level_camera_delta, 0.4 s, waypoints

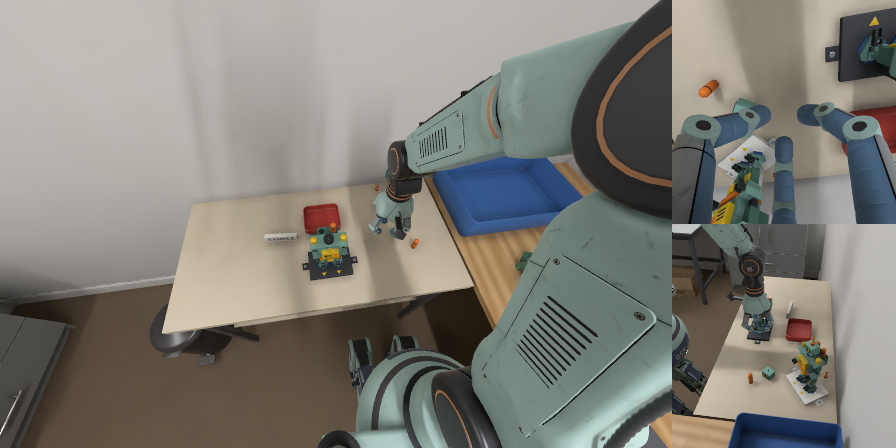R 142 549 333, -1 100 1, -86 -1 51, 28, tips 0 -22 146, 19 11 147, -19 11 147. Base. Camera 705, 0 85 53, 100 0 0

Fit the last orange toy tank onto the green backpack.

R625587512500492499499t500500501i500500500m500500500
